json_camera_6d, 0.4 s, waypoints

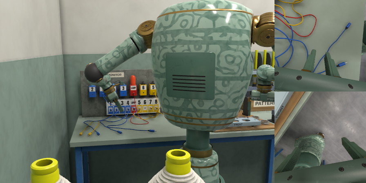R 638 117 1287, 1 99 17, 89 6 -45, 110. L -97 107 1516, 49 84 23, 13 19 -97, 24. Base. Camera 470, -1 -99 -17
{"right": {"position": [0.638, 0.117, 1.287], "rotation": [0.451, -0.153, 0.879, 0.892, 0.064, -0.447], "gripper": 0.110}, "left": {"position": [-0.097, 0.107, 1.516], "rotation": [0.861, -0.509, 0.020, 0.133, 0.187, -0.973], "gripper": 0.024}, "base": [0.000, 0.000, 0.000]}

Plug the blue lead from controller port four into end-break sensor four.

{"right": {"position": [0.638, 0.117, 1.287], "rotation": [0.451, -0.153, 0.879, 0.892, 0.064, -0.447], "gripper": 0.110}, "left": {"position": [-0.101, 0.139, 1.462], "rotation": [0.739, -0.409, -0.535, -0.520, 0.156, -0.839], "gripper": 0.024}, "base": [0.000, 0.000, 0.000]}
